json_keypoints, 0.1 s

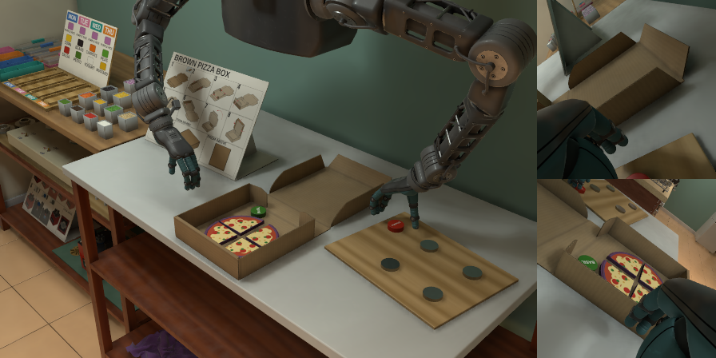R 211 -161 948, 0 1 -100, 2 100 1, 88, tips 15 -5 125, 21 98 125, 4 98 125, -12 99 121. L -92 322 903, -1 0 -100, 1 100 0, 94, tips 15 8 124, 22 -101 126, 4 -101 125, -12 -101 121. Base. Camera 1133 1084 1793, -62 -62 -49, -71 71 0
{"right": {"points": [210.2, -162.1, 1068.5, 209.2, -215.3, 948.2, 211.8, -107.4, 948.8], "thumb": [15.2, -4.6, 124.7], "index": [21.3, 98.2, 125.5], "middle": [4.2, 98.4, 125.2], "ring": [-12.5, 98.7, 121.4]}, "left": {"points": [-91.7, 322.2, 1022.6, -92.1, 379.2, 902.7, -92.8, 265.3, 902.6], "thumb": [15.2, 7.7, 124.4], "index": [21.6, -100.8, 125.9], "middle": [3.7, -101.3, 125.1], "ring": [-12.0, -101.4, 121.4]}, "base": [0.0, 0.0, 0.000]}

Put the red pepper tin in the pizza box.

{"right": {"points": [210.4, -162.3, 1068.5, 209.5, -215.8, 948.3, 212.1, -107.4, 948.8], "thumb": [15.4, -4.7, 124.7], "index": [21.3, 98.1, 125.5], "middle": [4.2, 98.6, 125.0], "ring": [-12.5, 98.6, 121.5]}, "left": {"points": [-89.9, 323.1, 1005.8, -90.3, 375.1, 885.9, -91.0, 271.5, 885.7], "thumb": [15.2, 3.0, 124.3], "index": [20.6, -98.9, 124.8], "middle": [3.7, -96.5, 125.1], "ring": [-13.0, -96.5, 121.4]}}
